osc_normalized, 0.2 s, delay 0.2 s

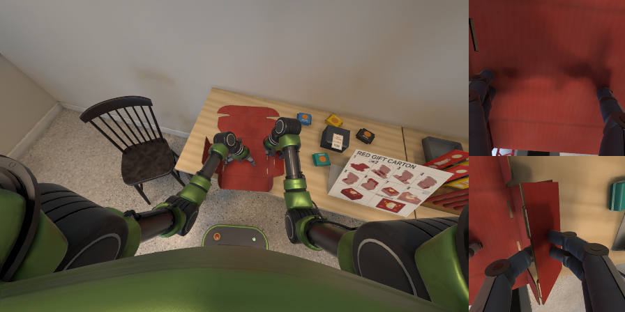R 506 -180 903, 0 -35 -94, -1 -94 35, 0, tips 0 -8 146, 12 9 147, -12 9 146. L 491 1 816, 0 1 -100, 0 -100 -1, 126, tips 0 75 145, 12 -74 147, -12 -74 147. Base. Camera 93 3 1700, 45 3 -89, 7 -100 0

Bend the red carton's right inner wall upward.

[0.000, 0.000, 0.000, 0.000, 0.000, 0.000, 1.00, 0.000, 0.000, 0.000, 0.000, 0.000, 0.000, 0.000, 0.000, 0.000, 0.000, 0.002, 0.000, 0.000, 0.000, 0.000, -0.86, 0.000, 0.000, 0.000, 0.000, 0.007, -0.006, 0.000, 0.000, 0.000, 0.000, 0.000, 0.000]
